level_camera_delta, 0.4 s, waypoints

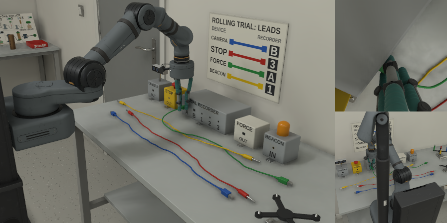R 63 552 1438, 3 100 3, 39 2 -92, 21. Base. Camera 604, 0 37 93, 100 0 0

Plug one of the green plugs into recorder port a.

R500500499500500500491 B500500500
